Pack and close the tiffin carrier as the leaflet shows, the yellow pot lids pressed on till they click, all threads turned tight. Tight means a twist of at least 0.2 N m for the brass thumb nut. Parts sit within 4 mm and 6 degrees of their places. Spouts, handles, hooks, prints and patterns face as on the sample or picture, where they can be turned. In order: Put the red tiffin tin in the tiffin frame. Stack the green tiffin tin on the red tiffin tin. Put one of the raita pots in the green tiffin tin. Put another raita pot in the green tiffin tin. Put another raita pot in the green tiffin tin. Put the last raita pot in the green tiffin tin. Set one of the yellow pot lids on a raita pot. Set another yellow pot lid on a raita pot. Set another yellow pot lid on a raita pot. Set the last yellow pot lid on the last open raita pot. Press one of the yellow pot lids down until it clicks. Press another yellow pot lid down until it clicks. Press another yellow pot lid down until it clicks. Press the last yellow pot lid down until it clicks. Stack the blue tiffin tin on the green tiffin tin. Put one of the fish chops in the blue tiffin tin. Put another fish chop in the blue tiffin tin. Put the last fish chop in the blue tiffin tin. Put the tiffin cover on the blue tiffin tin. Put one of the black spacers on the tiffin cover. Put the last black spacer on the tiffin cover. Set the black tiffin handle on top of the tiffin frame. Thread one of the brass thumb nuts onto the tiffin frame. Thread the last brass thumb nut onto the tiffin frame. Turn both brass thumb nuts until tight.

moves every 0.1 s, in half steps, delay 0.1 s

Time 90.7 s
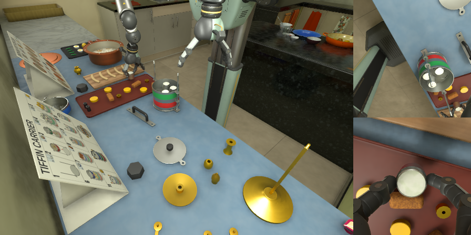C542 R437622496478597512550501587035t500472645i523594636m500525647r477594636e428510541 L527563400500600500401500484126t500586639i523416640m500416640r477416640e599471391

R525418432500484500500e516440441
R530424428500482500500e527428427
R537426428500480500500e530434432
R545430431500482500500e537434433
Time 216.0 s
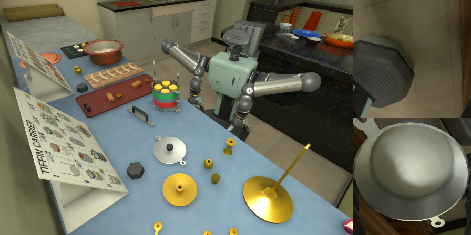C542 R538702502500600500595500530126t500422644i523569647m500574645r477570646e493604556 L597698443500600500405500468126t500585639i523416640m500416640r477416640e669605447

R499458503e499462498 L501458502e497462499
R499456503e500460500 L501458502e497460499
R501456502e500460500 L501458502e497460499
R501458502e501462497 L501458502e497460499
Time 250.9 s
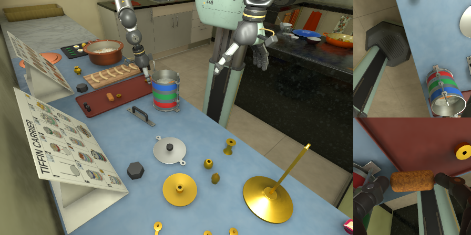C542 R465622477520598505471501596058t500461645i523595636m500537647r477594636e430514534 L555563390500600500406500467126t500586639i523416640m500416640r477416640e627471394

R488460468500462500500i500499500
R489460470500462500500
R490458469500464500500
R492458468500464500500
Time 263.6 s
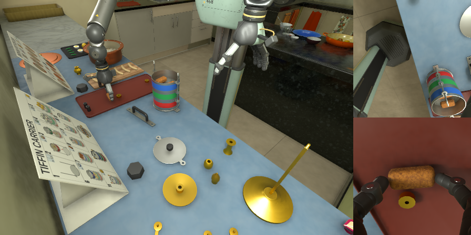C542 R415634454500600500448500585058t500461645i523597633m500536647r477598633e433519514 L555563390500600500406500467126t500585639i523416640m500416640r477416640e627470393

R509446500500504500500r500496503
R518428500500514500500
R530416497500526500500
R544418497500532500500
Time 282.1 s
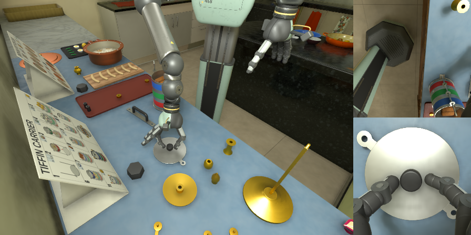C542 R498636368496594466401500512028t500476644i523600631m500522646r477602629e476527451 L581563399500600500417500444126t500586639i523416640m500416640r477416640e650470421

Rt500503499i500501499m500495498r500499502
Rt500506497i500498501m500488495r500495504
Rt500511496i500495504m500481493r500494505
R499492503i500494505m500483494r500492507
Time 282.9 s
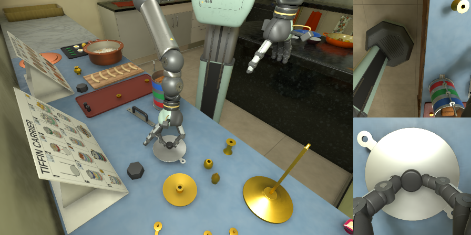C542 R498632368496594466401500512021t500479644i523590639m500518646r477591638e475525451 L581563399500600500417500444126t500585639i523416640m500416640r477416640e650470421

R502428512500526500500i500495503r500498502
R502432517500534500500
R500444518500536500500i500497502r500497501
R500452518500536500500i500497502
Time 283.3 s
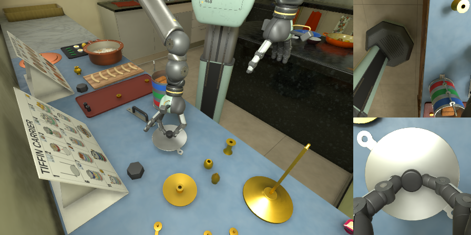C542 R498617370489594467405500533021t500479644i523586642m500518646r477588640e473516452 L581563399500600500417500444126t500585639i523416640m500416640r477416640e650470421

R501454520500536500500
R501456522500538500500i500499500r500495503
R500458525500538500500r500494503
R501458527500536500500
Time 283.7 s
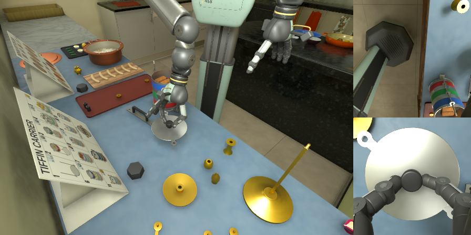C542 R498608374480594471418500558021t500479644i523584643m500518646r477583643e474512451 L581563399500600500417500444126t500585639i523416640m500416640r477416640e650470421

R502460529500536500500i500498501r500497501
R502460529500536500500i500496502r500498501e520476494
R502460529500536500500e526464493
R501462531502536499500e527458495
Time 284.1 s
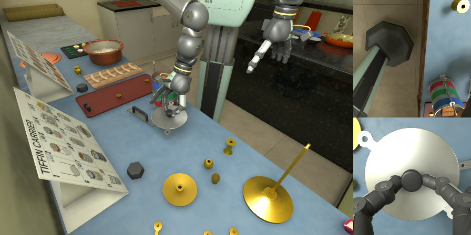C542 R499599380473594477437501578021t500479644i523582643m500518646r477579645e476507451 L581563399500600500417500444126t500586639i523416640m500416640r477416640e650470421

R500462534502538499500i500497501e528456497
R500462534500538500500e529454498
R499464537500536500500e528452501
R499466537500536500500e526456502
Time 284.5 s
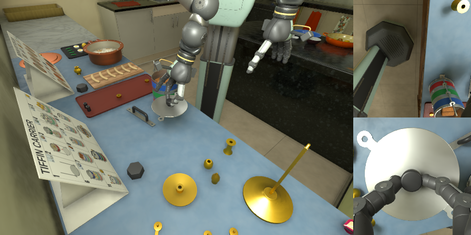C542 R499592387468594486462501592021t500479644i523579645m500518646r477578645e480497450 L581563399500600500417500444126t500585639i523416640m500416640r477416640e650470421

R499468537500536500500e526462502
R499468537500536500500e525462505
R500468538502538499500e526460507
R500468538502536499500e524462507
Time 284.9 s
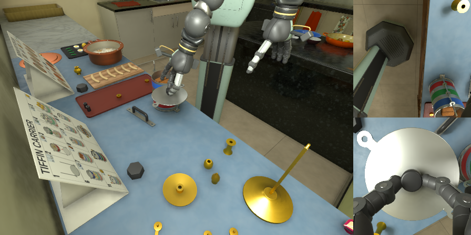C542 R499585395466594495489501599021t500479644i523578645m500518646r477578645e485487452 L581563399500600500417500444126t500585639i523416640m500416640r477416640e650470421

R500470538500536500500e521464509
R499474541500536500500e515470510
R499472541500538500500e510472510
R500474543500538500500e506474511
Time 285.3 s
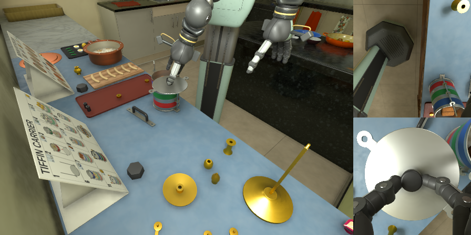C542 R499579403466594505516500599021t500479644i523578645m500518646r477578645e488478455 L581563399500600500417500444126t500585639i523416640m500416640r477416640e650470421

R498476544500536500500e504474512
R498478544502536499500e499478512
R498476544502536499500e495482512
R498478544500536500500e494478514
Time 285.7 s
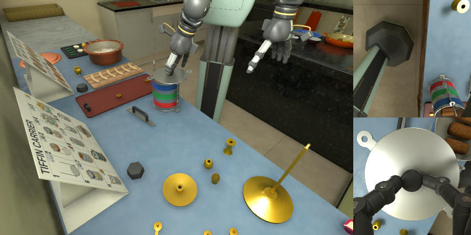C542 R499574412469594515544500590021t500479644i523578645m500518646r477578645e488471458 L581563399500600500417500444126t500586639i523416640m500416640r477416640e649470421

R498480544500536500500e487482514
R499480546500538500500e480490513
R500484547502538499500e481486515
R498486547502536499500e480484518
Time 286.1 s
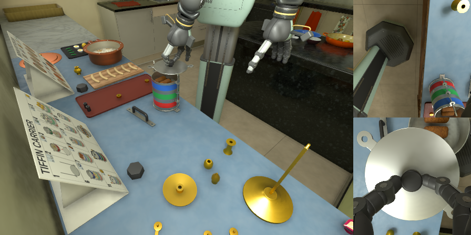C542 R499570423475594524569500572021t500479644i523578645m500518646r477578645e483466463 L581563399500600500417500444126t500586639i523416640m500416640r477416640e650470421

R498486547500536500500e471490518
R499488548500538500500e462498518
R499488548500538500500e460498519
R499492548500536500500e467490522
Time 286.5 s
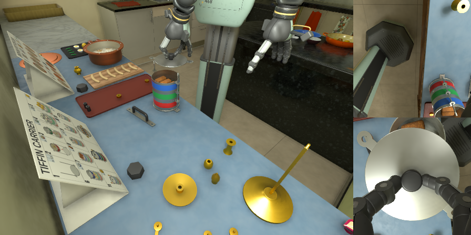C542 R499568431481594529585501553021t500479644i523578645m500518646r477578645e477464466 L581563399500600500417500444126t500585639i523416640m500416640r477416640e650470421

R499496548502536499500e467492522
R499500550502536499500e457504521
R499504550500538500500e449514523
R499512548500536500500e448520521
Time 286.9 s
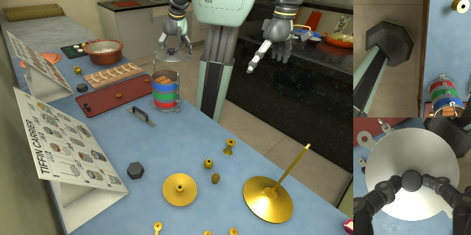C542 R499567442490594533596501527021t500479644i523578645m500518646r477578645e468463472 L581563399500600500417500444126t500585639i523416640m500416640r477416640e650470421

R497522549502534499500e447526519
R498532544502530499500e452532512
R501544536500524500500e460540501
R501544522500514500500e469542494
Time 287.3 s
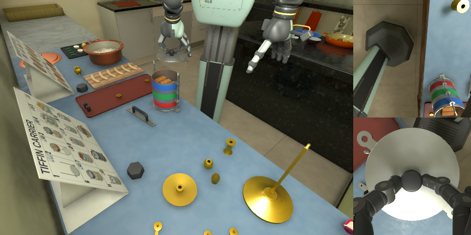C542 R499573451498594535600500503021t500479644i523578645m500518646r477578645e457469476 L581563399500600500417500444126t500585639i523416640m500416640r477416640e650470421

R500532513
R500516504
hold
hold
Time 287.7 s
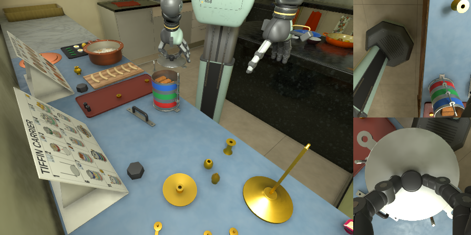C542 R499580453500594535600500499021t500479644i523578645m500518646r477578645e453475475 L581563399500600500417500444126t500586639i523416640m500416640r477416640e650470421

hold
hold
R491500496500502500500
R483500484
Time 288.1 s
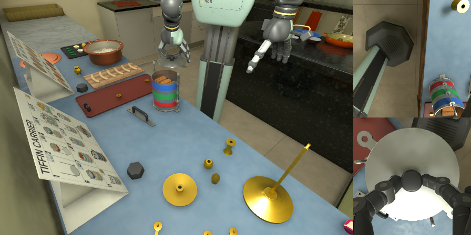C542 R499580453500594535600500499021t500479644i523578645m500518646r477578645e453475475 L581563399500600500417500444126t500585639i523416640m500416640r477416640e650470421

R473502476500502500500
R469504471498502501500
R474506477
R482510487500502500500
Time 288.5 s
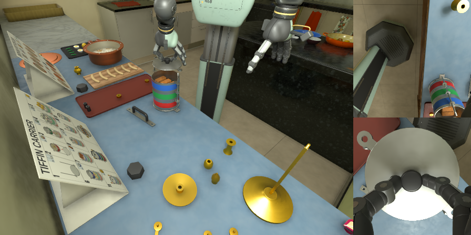C542 R493581447501594535600500497021t500479644i523578645m500518646r477578645e452476474 L581563399500600500417500444126t500585639i523416640m500416640r477416640e650470421

R494510497
R498508501
R499506503
R500506504
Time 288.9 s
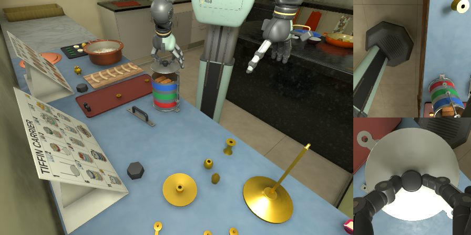C542 R492583446501594535600500497021t500479644i523578645m500518646r477578645e452477473 L581563399500600500417500444126t500586639i523416640m500416640r477416640e650470421

R502506504
R501504502
hold
hold
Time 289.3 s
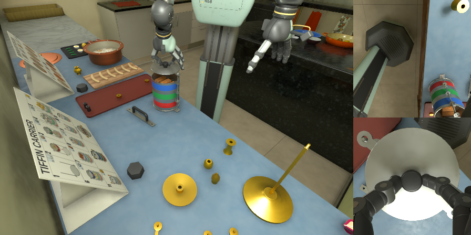C542 R492585445501594535600500497021t500479644i523578645m500518646r477578645e452478473 L581563399500600500417500444126t500586639i523416640m500416640r477416640e650470421

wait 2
R499508503
R499518503
R500530504
R499538503
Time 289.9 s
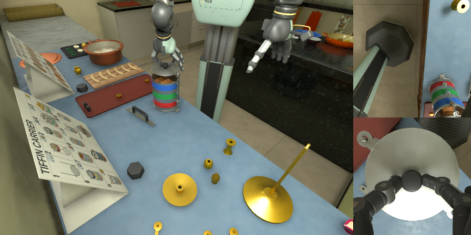C542 R492587446501594535600500497021t500479644i523578645m500518646r477578645e452481471 L581563399500600500417500444126t500586639i523416640m500416640r477416640e650470421

R499532503
R499524503e506512490
R501516502
R502510504
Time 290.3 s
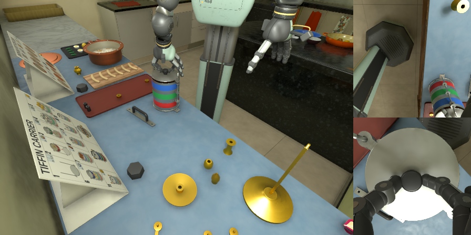C542 R492594446501594535600500497021t500479644i523578645m500518646r477578645e453484469 L581563399500600500417500444126t500586639i523416640m500416640r477416640e650470421

hold
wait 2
R499500503t500506498m500492497
Rt500499500m500499500
Rm500501500
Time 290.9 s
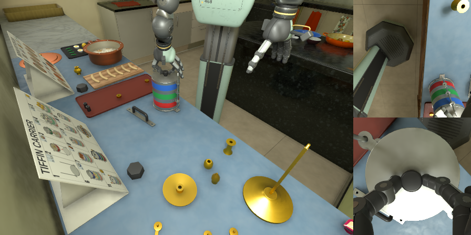C542 R492595446501594535600500497023t500478644i523578645m500519646r477578645e453485469 L581563399500600500417500444126t500585639i523416640m500416640r477416640e650470421

Rt500499500
Rt500499500m500501500
Rt500499500m500501500
Rt500496500m500504500
Rt500496500
Ri500504498m500504500r500504498
Ri500513493r500514492
Ri500517490m500502500
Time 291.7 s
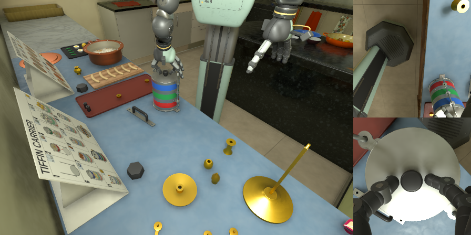C542 R492596446501594535600500497032t500474644i523580644m500524646r477580645e453485469 L581563399500600500417500444126t500585639i523416640m500416640r477416640e650470421

Rt500499500i500516490r500514492
Ri500512491r500513491
Ri500508493r500511492
Ri500506495
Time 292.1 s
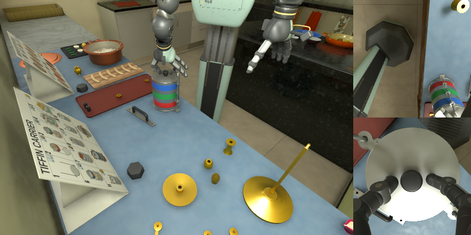C542 R492596446501594535600500497034t500473644i523598633m500525646r477597634e453485469 L581563399500600500417500444126t500585639i523416640m500416640r477416640e650470421

hold
Rr500503498
hold
hold
R501492502
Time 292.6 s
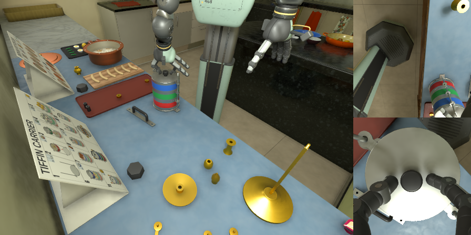C542 R492596446501594535600500497035t500473644i523603629m500525646r477601630e453485469 L581563399500600500417500444126t500585639i523416640m500416640r477416640e650470421

R501480502
R498466501
R492458498
R472458485497500499500
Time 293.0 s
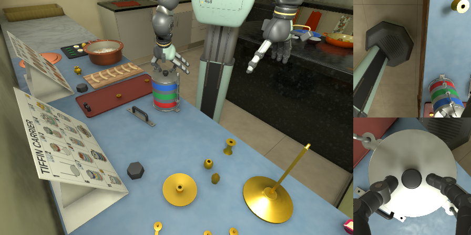C542 R492592445501594535600500497035t500473644i523603629m500525646r477603629e453483470 L581563399500600500417500444126t500585639i523416640m500416640r477416640e650470421

R452466473496502500500
R428482463492504502500
R408496458490504503500e490494512
R400508460490504503500e488502511
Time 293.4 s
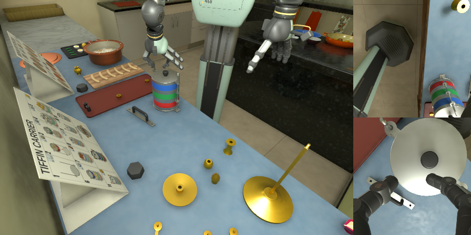C542 R482585439501595532600500495035t500473644i523603629m500525646r477603629e450479475 L581563399500600500417500444126t500585639i523416640m500416640r477416640e650470421

R400516465488504504500e476522510
R398524470488506502500e466536513
R399526477488506502500e469536514
R399530481488506504500e469542514
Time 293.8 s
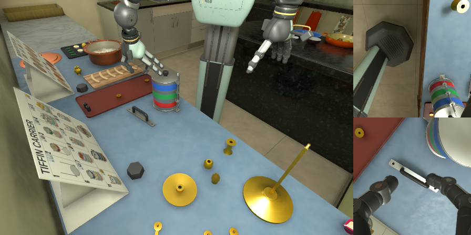C542 R460588431501597524600501491035t500473644i523603629m500525646r477603629e445482478 L581563399500600500417500444126t500585639i523416640m500416640r477416640e650470421

R399532486488504504500e469546514
R400536490488504502500e470550516
R401538494488506502500e473550517
R402540498488506502500e475554513
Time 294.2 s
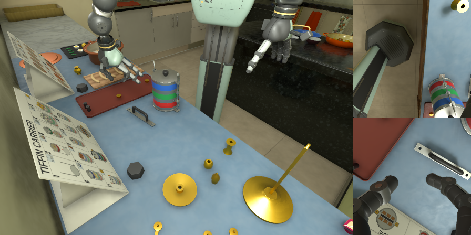C542 R437596426501599516599501487035t500473644i523603629m500525646r477603629e438491483 L581563399500600500417500444126t500586639i523416640m500416640r477416640e650470421

R402544502488506502500e476558515
R404548508488506502500e482560512
R408550510488504502500e486558512
R412556513488504502500e491558509
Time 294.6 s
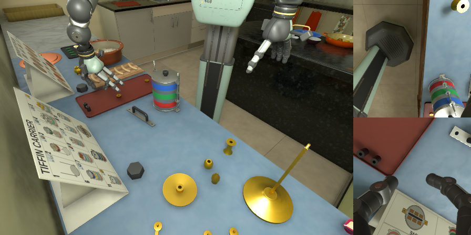C542 R416606426501600507598500482035t500473644i523603629m500525646r477603629e432503487 L581563399500600500417500444126t500585639i523416640m500416640r477416640e650470421

R422558514490504503500e496564502
R440554514492504502500e502556495
R460550514e508546489
R481536508
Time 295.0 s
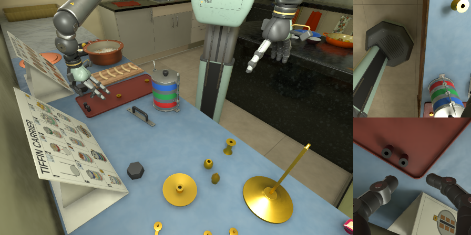C542 R398619428501600501598500479035t500473644i523603629m500525646r477603629e430515488 L581563399500600500417500444126t500585639i523416640m500416640r477416640e650470421

R495522503
R501506502
hold
hold
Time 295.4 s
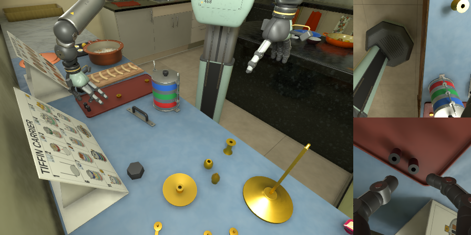C542 R395625429500600500598500479035t500473644i523603629m500525646r477603629e431520487 L581563399500600500417500444126t500586639i523416640m500416640r477416640e650470421

hold
R503498501
hold
R503504501t500502501m500498501
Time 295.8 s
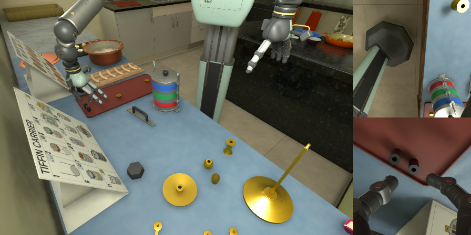C542 R395625429500600500598500479035t500473644i523603629m500525646r477603629e431520487 L581563399500600500417500444126t500586639i523416640m500416640r477416640e650470421

R504516500t500502500i500499501m500495499r500499501
R506530499t500500501i500499500m500499500r500500501
R506540499t500502500i500499500m500497500
R504540500t500501500i500501499m500501501
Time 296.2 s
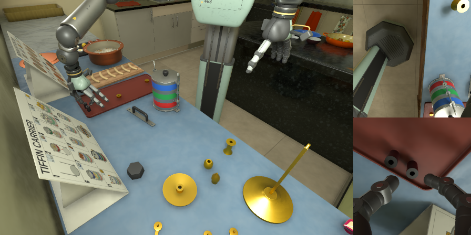C542 R396630428500600500598500479031t500474645i523601630m500523646r477603629e433523485 L581563399500600500417500444126t500585639i523416640m500416640r477416640e650470421

R503528501
R504512503i500501500m500501500r500501499
R502502504
R502498504
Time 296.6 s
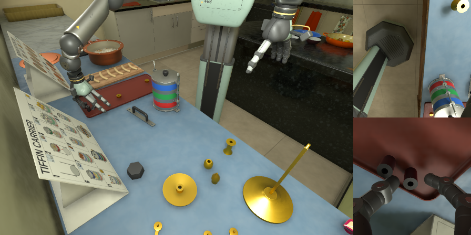C542 R396635428500600500598500479031t500475645i523603628m500523647r477601631e435528483 L581563399500600500417500444126t500586639i523416640m500416640r477416640e650470421

Rr500502498
R504498503501500502500
hold
hold
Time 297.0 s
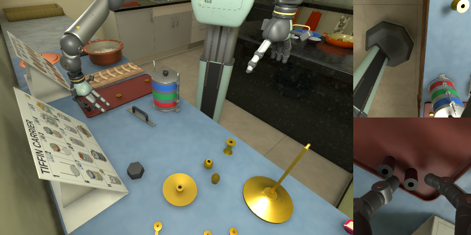C542 R396636428500600500598500479031t500475645i523603629m500523647r477601631e435528483 L581563399500600500417500444126t500585639i523416640m500416640r477416640e650470421

R502496504
hold
R505494504
hold
hold
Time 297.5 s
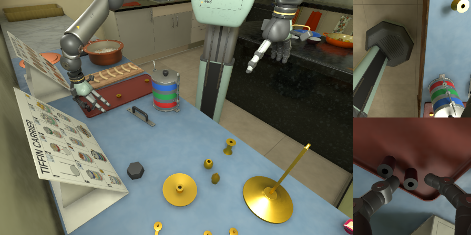C542 R396635428500600500598500479031t500475645i523602629m500523647r477601631e435528483 L581563399500600500417500444126t500586639i523416640m500416640r477416640e650470421

hold
Rt500503500m500497500r500502498
Rt500505500m500495500
hold
Rt500505500m500495500
Rt500505500m500495500
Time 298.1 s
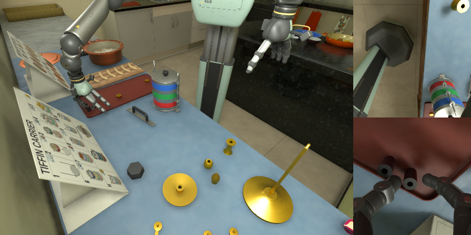C542 R396635428500600500598500479024t500478645i523602629m500520647r477600631e435527483 L581563399500600500417500444126t500585639i523416640m500416640r477416640e650470421

Rt500505500m500495500
Rt500505500m500495500
Rt500505500m500495500
Rt500503499m500495498r500502498
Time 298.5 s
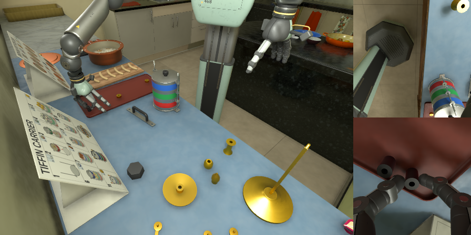C542 R396635428500600500598500479015t500482645i523602629m500515647r477600631e435527483 L581563399500600500417500444126t500585639i523416640m500416640r477416640e650470421

Rt500507497i500497502m500488495r500499500
Rt500511495i500494505m500481491r500496503
Rt500512494i500493505r500494505
R502492504t500513495i500494505m500481492r500495504
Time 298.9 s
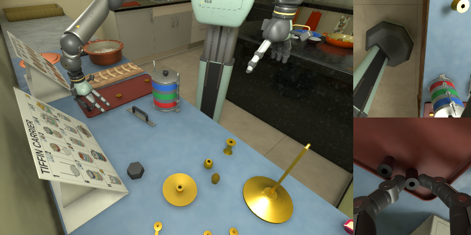C542 R396635428500600500598500479012t500484645i523600632m500514646r477597634e435527483 L581563399500600500417500444126t500585639i523416640m500416640r477416640e650470421

R502484504t500512495i500494505r500496503
R504470503i500493504
R508450502i500493505r500497502
R522430502
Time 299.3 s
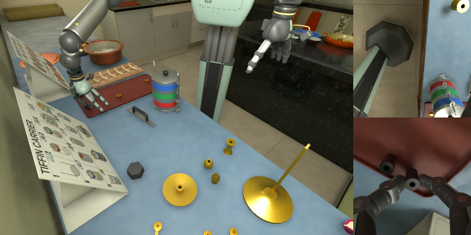C542 R396632428499600500598501479011t500485644i523593637m500514646r477591639e434525485 L581563399500600500417500444126t500586639i523416640m500416640r477416640e650470421

R542416503i500493504m500480491
R561412504i500495503
R573416504r500499501
R581424502i500497502e490454524
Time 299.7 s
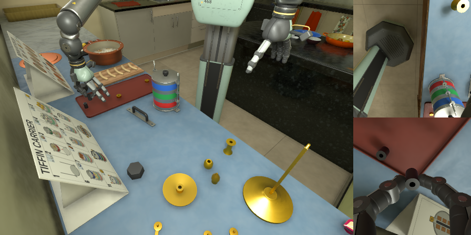C542 R404615428499600500598501479011t500485644i523585642m500514646r477589640e428513493 L581563399500600500417500444126t500585639i523416640m500416640r477416640e650470421

R586430500e495458516
R590432500501498497500e498466510
R591438501i500500499r500501499e505456502
R594442502e509456495
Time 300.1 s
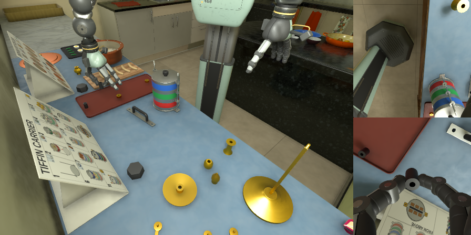C542 R422599428499600500598501480011t500485644i523582644m500514646r477587641e426504499 L581563399500600500417500444126t500586639i523416640m500416640r477416640e650470421

R597444503e514452488
R599446504i500497501e517456484
R601448503i500495502e521456480
R601454503e524456476
